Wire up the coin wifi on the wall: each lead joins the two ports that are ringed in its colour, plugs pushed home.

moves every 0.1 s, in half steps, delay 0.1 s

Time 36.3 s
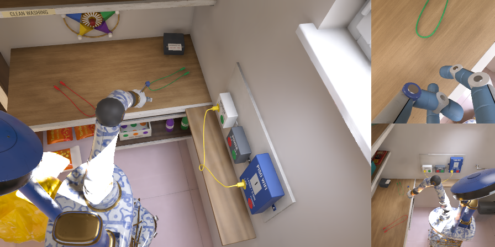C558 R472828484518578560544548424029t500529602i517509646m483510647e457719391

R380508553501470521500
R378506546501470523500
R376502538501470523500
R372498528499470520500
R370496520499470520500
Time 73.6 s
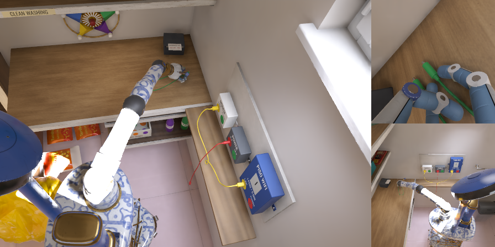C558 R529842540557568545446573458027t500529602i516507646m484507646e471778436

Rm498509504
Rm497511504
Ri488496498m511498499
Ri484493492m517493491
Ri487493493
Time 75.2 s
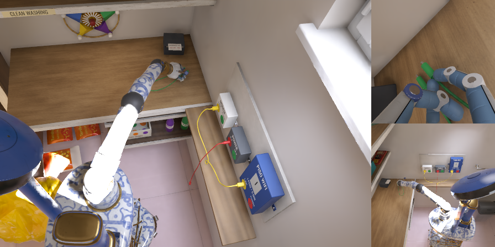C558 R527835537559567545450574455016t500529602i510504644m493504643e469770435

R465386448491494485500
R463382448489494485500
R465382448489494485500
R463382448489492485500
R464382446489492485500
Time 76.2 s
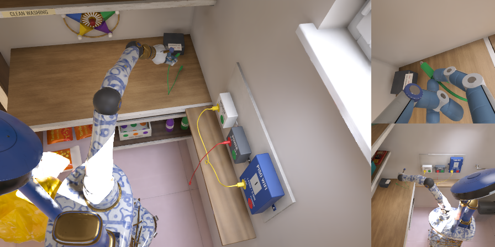C558 R510775510569556545479576438016t500529602i510504644m493504643e452725405

R463380448489494485500
R463382450490492483500
R463380448490492483500
R466380446489494485500
R468384445489494485500
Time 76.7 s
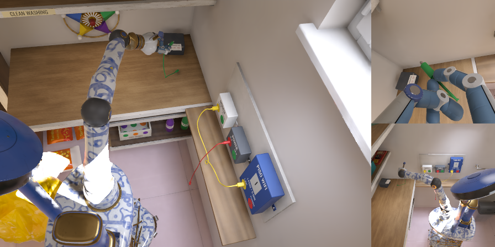C558 R500744497574550545494572431016t500529602i510504644m493504643e447716388

R473390440489498485500
R494402422489508485500
R518430408488520489500
R545472400489530493500
R563514402492538498500
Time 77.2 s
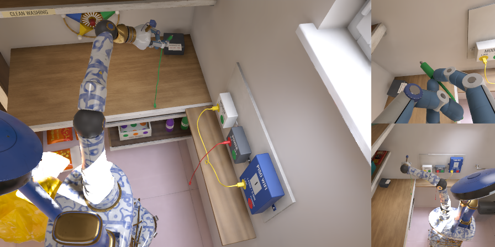C558 R499720477582545536497565424016t500529602i510504644m493504643e444713376

R567554411494542501500
R561582418493542504500
R550600432492536506500
R545610441492534506500
R542614446492532506500
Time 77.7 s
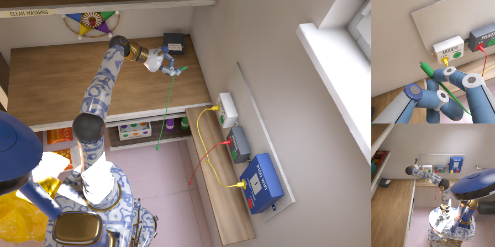C558 R515737454588548505471561426016t500529602i510504644m493504643e444712371

R539616448492530506500
R538616447494530509500
R538616447494530509500
R539614450494530507500
R543612451494528507500
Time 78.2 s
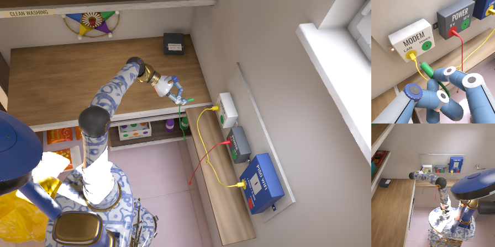C558 R525768440583552479449554433016t500529602i510504644m493504643e447713377

R551600459494524507500
R557582471495520505500
R557558485497514503500
R554536499499508504500
R552516505
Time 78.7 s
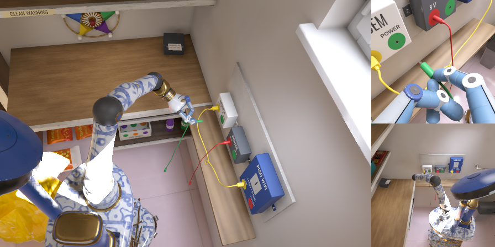C558 R539790431575554462435549442016t500529603i510504644m493504643e455718391

R553510511500500500500
R551506512
R542504512
R525502506
R510500502
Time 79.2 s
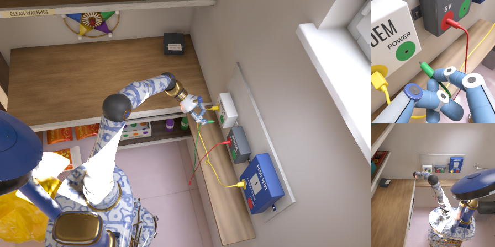C558 R551792434574554461434549443016t500529602i510504644m493504643e461723398

hold
hold
hold
hold
hold
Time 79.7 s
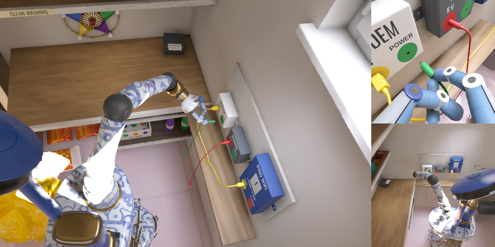C558 R551792434575554461435549442016t500529602i510504644m493504643e462723398

hold
hold
hold
hold
hold
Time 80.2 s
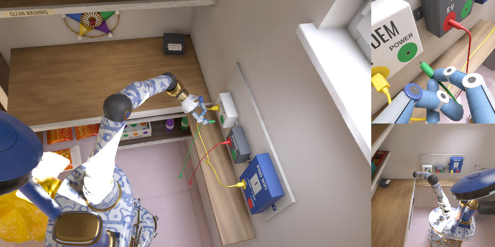C558 R551792434575554461435549442016t500529602i510504644m493504643e462723398

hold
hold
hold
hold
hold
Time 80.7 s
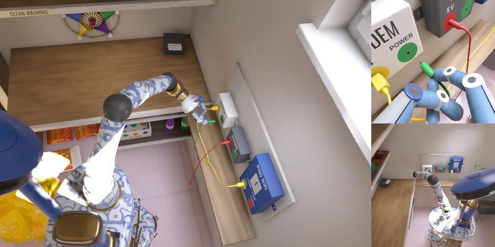C558 R551792434575554461435549442016t500529602i510504644m493504643e462723398

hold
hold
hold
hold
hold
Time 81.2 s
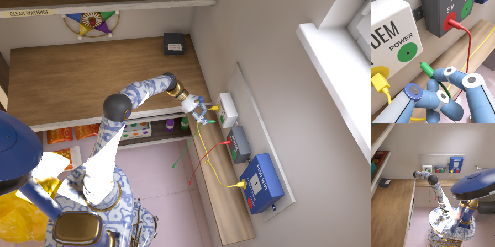C558 R551792434575554461435549442016t500529602i510504644m493504643e462723398

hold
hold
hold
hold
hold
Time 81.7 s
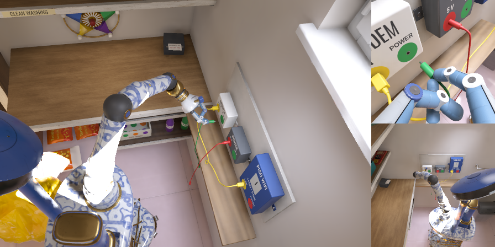C558 R551792434575554461435549442016t500529602i510504644m493504643e462723398

R504500501501496496500
R506500501502492492500
R508500500502492490500e500496490
R508500500502492490500
R512502501502492492500
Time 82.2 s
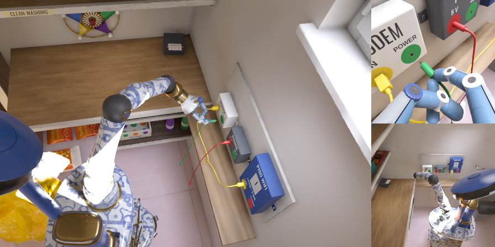C558 R553792435579551466440553440016t500529602i510504644m493504643e461722397

R512500503501494494500
R512500503501496496500
R514498503
R514500503
R514500503
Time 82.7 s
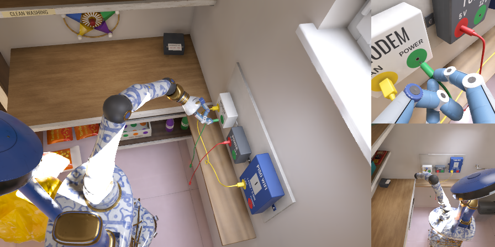C558 R556792435582548469445556438016t500529602i510504644m493504643e462723396

R514500503
R512498503
hold
hold
hold
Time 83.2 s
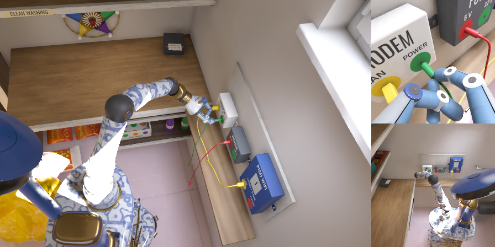C558 R558792436582548469444556438016t500529602i510504644m493505643e463724398

hold
hold
hold
hold
hold
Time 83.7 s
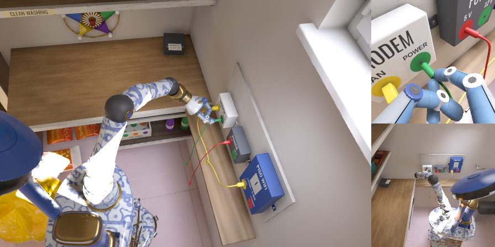C558 R559792436582548469445556438016t500529602i510504644m493505643e463723398

hold
hold
R506500501m511497494
R508500502m512496492
R510500502m513495491
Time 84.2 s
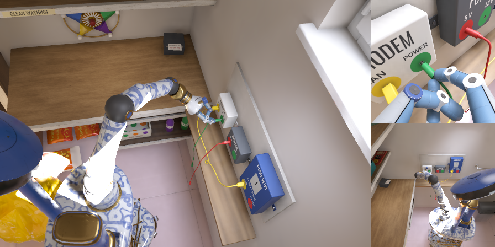C558 R559792436582548469444556438016t500529602i510505644m493505643e463724398

R512498503m513494491
R514498503
R514500501i490497496
R516500502
R518498502
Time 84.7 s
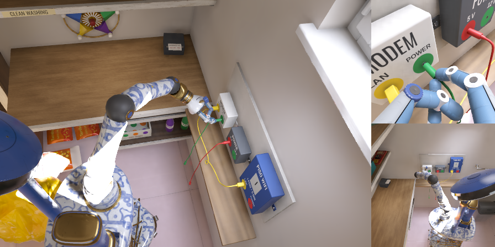C558 R560792437582548469444555438018t500529602i511506645m495507643e464724398

R518498502
R518500502
R518500502
hold
hold
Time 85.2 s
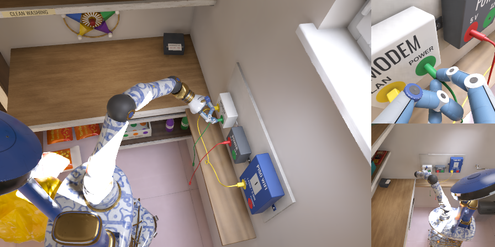C558 R561792437582548469444555438019t500529602i511507645m494508643e465725399

hold
hold
R515500499
R516500500
R518502500
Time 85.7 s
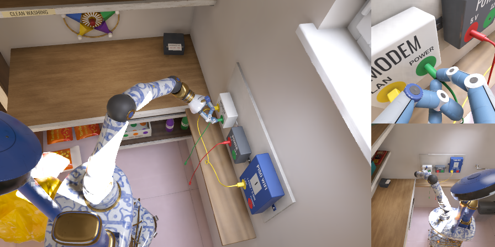C558 R561791437582548469444555438019t500529602i511507645m494508643e465725399

hold
R509502498
R501502494
R496504493
R493502494
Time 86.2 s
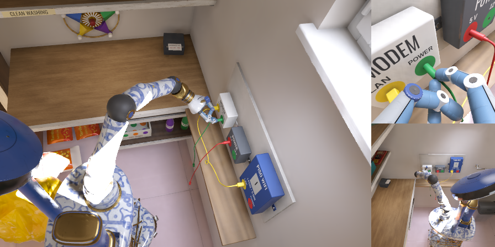C558 R561792437582548469444556438017t500529602i511505644m493506643e465725399

R491502496
R489500495i491500496m513496492
R491500496i491502497
Rm512497492
Rm513497491
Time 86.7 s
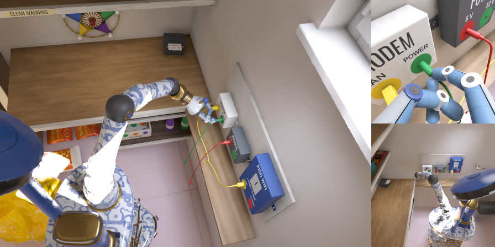C558 R559792436582548469445556438013t500529602i510501644m495502642e463724398

Ri492504497m513496491
hold
hold
Ri508505500m493504502
Ri512507498m487507500
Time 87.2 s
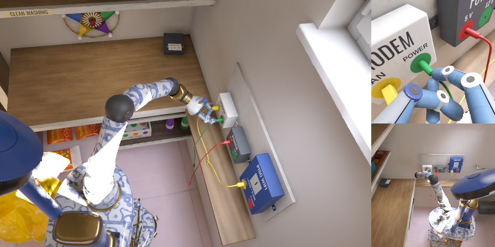C558 R559792436582548469445556438013t500529602i510501643m496502641e463724398

Rm488506499
Ri511508501m483509503
Ri504505503m491505504
Ri500503504m496503505
Ri497501503m501500503
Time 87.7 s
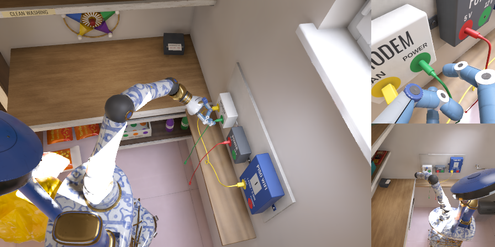C558 R559792436582548469445556438037t500529602i523511644m478512644e463723398

hold
hold
hold
hold
hold
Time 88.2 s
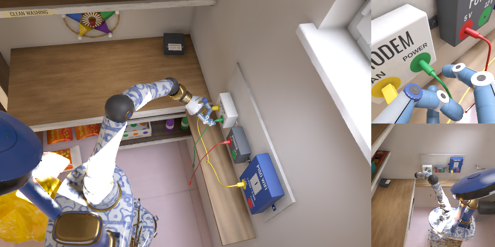C558 R559792436582548469445556438034t500529602i520512646m480511646e463723398

hold
hold
hold
hold
hold
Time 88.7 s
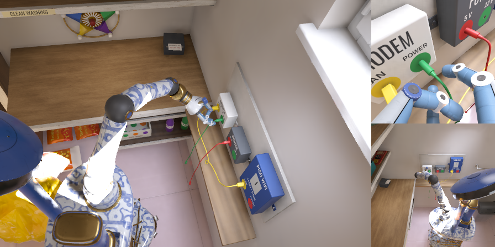C558 R559792436582548469445556438034t500529602i520512646m480511646e463723398

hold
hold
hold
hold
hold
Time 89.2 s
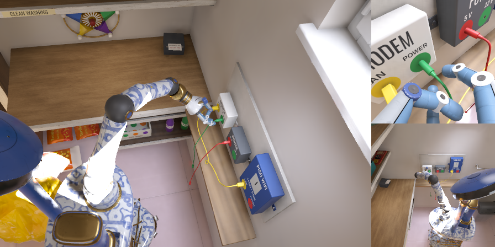C558 R559792436582548469445556438034t500529602i520512646m480511646e463723398

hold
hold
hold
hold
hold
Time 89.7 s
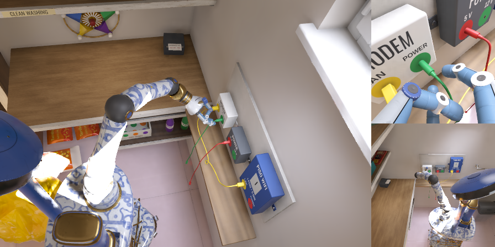C558 R559792436582548469445556438034t500529602i520512646m480511646e463723398

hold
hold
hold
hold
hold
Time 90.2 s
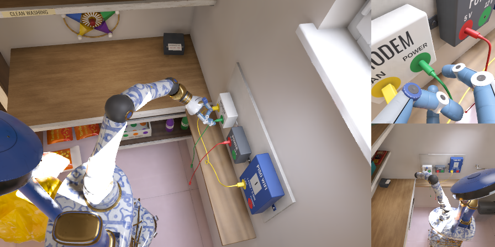C558 R559792436582548469445556438034t500529602i520512646m480511646e463723398

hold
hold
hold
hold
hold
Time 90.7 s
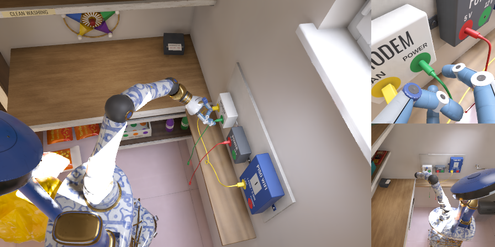C558 R559792436582548469445556438034t500529602i520512646m480511646e463723398

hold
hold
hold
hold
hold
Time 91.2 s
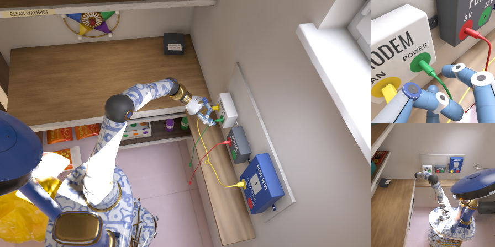C558 R559792436582548469445556438034t500529602i520512646m480511646e463723398

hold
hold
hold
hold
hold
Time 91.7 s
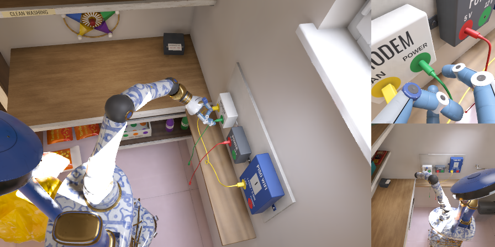C558 R559792436582548469445556438034t500529602i520512646m480511646e463723398

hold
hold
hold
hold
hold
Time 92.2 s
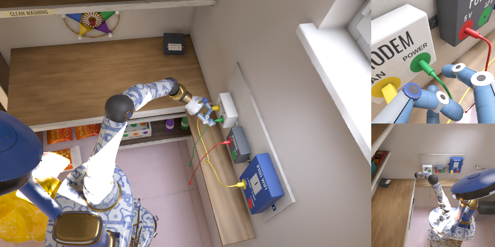C558 R559792436582548469445556438034t500529602i520512646m480511646e463723398

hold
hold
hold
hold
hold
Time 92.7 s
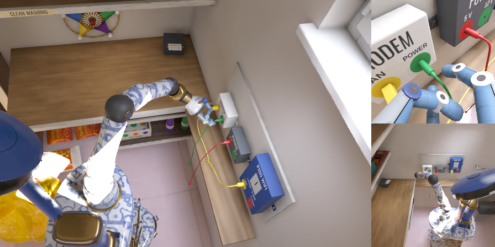C558 R559792436582548469445556438034t500529602i520512646m480511646e463723398

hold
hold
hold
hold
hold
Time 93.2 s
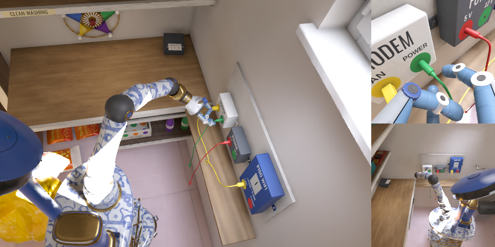C558 R559792436582548469445556438034t500529602i520512646m480511646e463723398

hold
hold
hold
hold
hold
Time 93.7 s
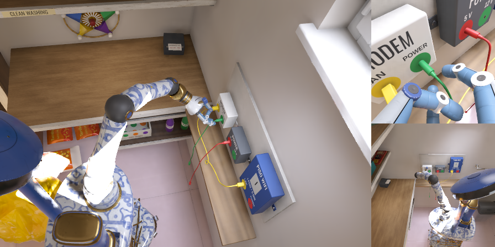C558 R559792436582548469445556438034t500529602i520512646m480511646e463723398

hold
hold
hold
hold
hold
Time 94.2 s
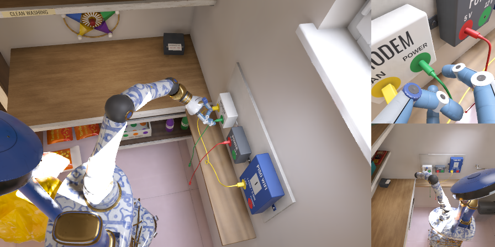C558 R559792436582548469445556438034t500529602i520512646m480511646e463723398

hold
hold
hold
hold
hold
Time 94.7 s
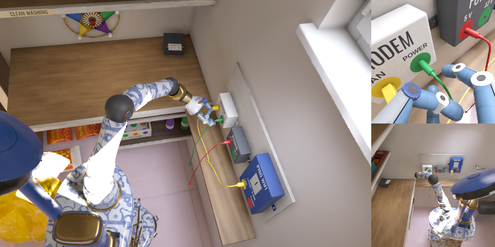C558 R559792436582548469445556438034t500529602i520512646m480511646e463723398

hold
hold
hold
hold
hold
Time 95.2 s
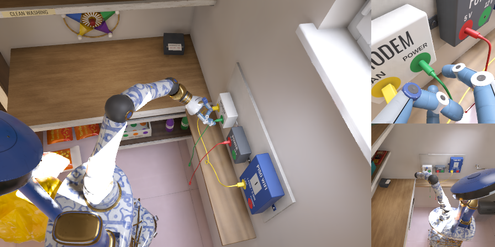C558 R559792436582548469445556438034t500529602i520512646m480511646e463723398

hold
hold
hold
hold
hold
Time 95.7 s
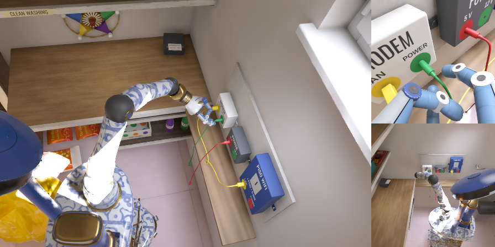C558 R559792436582548469445556438034t500529602i520512646m480511646e463723398

R477486509
R452476519502502500500
R429496530515504508500
R422530534529506515500
R430570534542510521500
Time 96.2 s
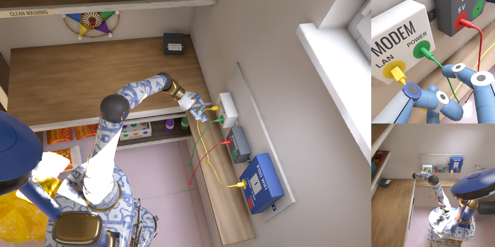C558 R548791440580553472442558443034t500529602i520512646m480511646e460722396

R445600530550512524500
R458616527553512525500
R462618522553512527500
R463616518553512527500
R465614516551514529500
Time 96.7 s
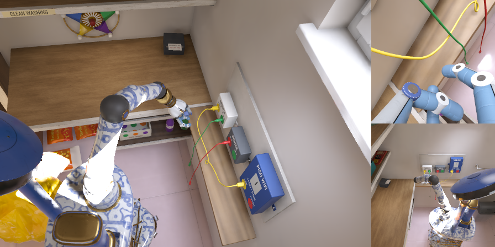C558 R534819448564576493424561477034t500529602i520512646m480511646e460722396

R468610506550518531500
R470606497548522532500
R470600489543526533500
R474596481541528535500
R476592473539530534500
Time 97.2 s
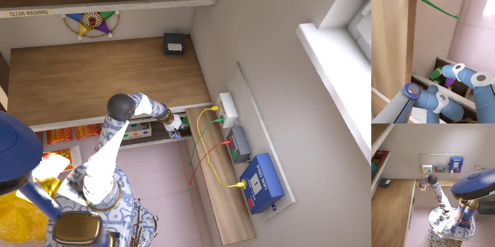C558 R525847449543589517410540516034t500529602i520512646m480511646e465725400

R477590470537532536500
R479586468535532535500
R484584463535532535500
R488580456533534535500
R493574451530536536500
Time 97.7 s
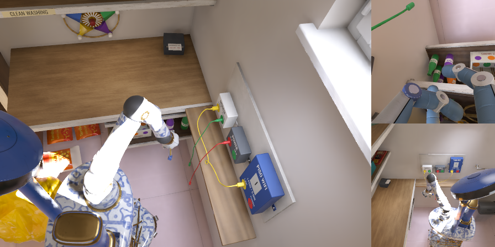C558 R519869441522590536414501550034t500529602i520512646m480511646e477735406

R502568443528540536500e597558472
R507564436526540535500
R510558434524540535500
R515556432522542534500
R522552427523544532500
